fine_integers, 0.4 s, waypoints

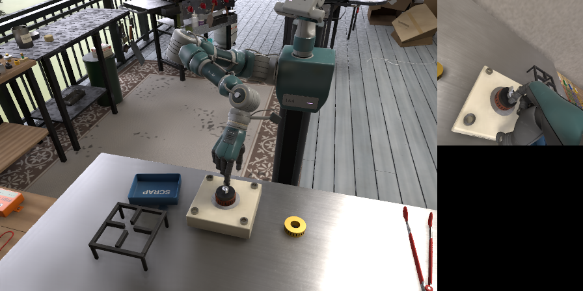R 577 -107 101, 0 0 -100, 98 -21 0, 40, tips 15 9 125, 17 83 126, 6 44 74, -10 40 66, -21 39 60. Base. Camera 1265 80 736, -76 -25 -60, -29 96 -3
57682,-10723,10121,24447,19682,14,3958,1485,896,12454,1736,8339,12562,593,4367,7420,-982,4010,6597,-2134,3908,5968,0,0,0

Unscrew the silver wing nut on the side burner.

60639,-11457,10120,25644,18108,1,3848,1461,888,12448,1436,8207,12557,590,4368,7431,-984,4011,6601,-2142,3913,5962,-19,-5,-10
